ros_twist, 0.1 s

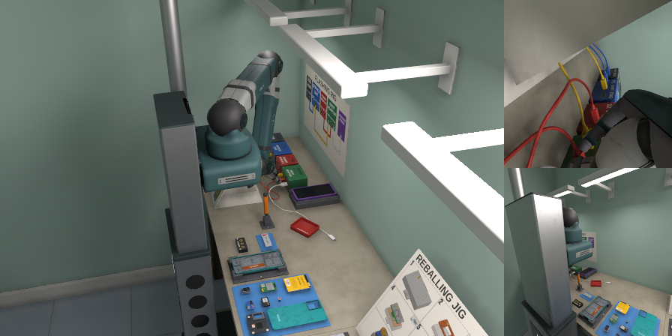R 312 313 40, 59 7 -81, 3 99 10, 2, tips 15 34 125, 16 58 126, 7 44 74. Base. Camera -165 -1259 1095, 19 83 -52, 97 -24 -3

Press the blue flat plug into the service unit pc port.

twist: {linear: {x: 0.000, y: 0.000, z: 0.000}, angular: {x: 0.00, y: 0.00, z: 0.00}}
gripper: {position: 0.000}
thumb: {thumb_x: 0.020, thumb_y: 0.151, thumb_z: -0.091}
index: {index_x: 0.031, index_y: -0.137, index_z: -0.081}
middle: {middle_x: 0.000, middle_y: 0.000, middle_z: -0.010}
cmd_vel: {linear: {x: 0.000, y: 0.000}, angular: {z: 0.00}}
